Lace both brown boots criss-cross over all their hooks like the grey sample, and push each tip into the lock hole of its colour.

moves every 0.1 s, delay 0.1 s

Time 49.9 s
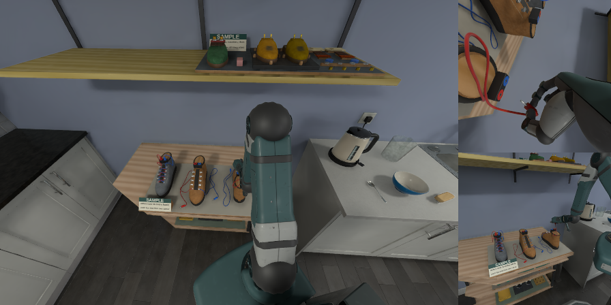C544 R517669398550549571422490562001t520534607i522554609m506546562e516556326 E475544

R497508496514495487500
R496508496514496487500t501508496i499490494m500499501
R496508496514496487500
R496508497513497487500t500507496i499491494
R497507497511498489500i501492495
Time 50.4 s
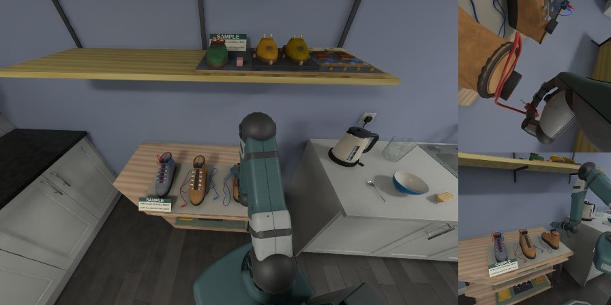C544 R515671396551518584415496553001t521534607i520554609m506545563e513571339 E475544

R498506497509499492500t500507496
R499504498505499495500
R500501499502500498500
R500500500
hold
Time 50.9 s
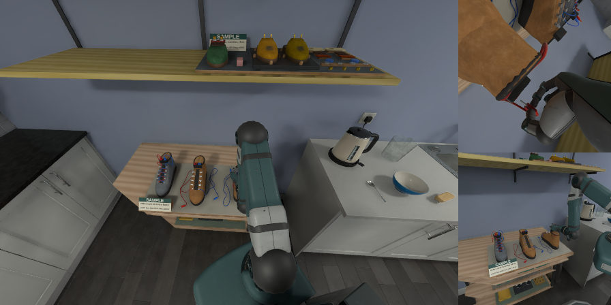C544 R514673395551500586414500551001t520534607i522554609m507545563e511580346 E475544

Ri499491494
hold
hold
Ri502492495
hold
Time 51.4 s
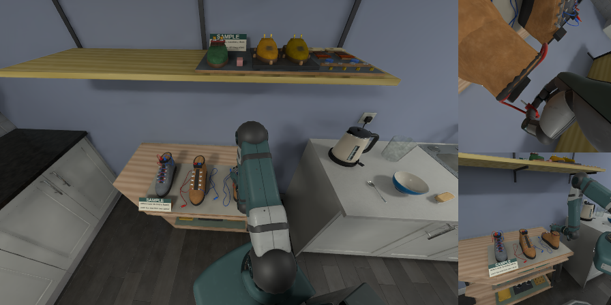C544 R514673395551501586414500551001t521534607i519554609m507545563e511581346 E475544

hold
hold
hold
Ri499491494
hold
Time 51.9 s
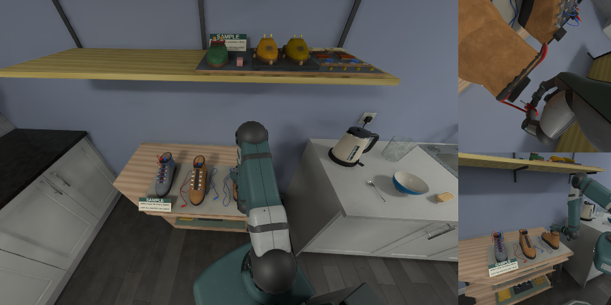C544 R514673395551501586414500551001t520534607i522554609m507545563e511581346 E475544

hold
hold
hold
hold
hold
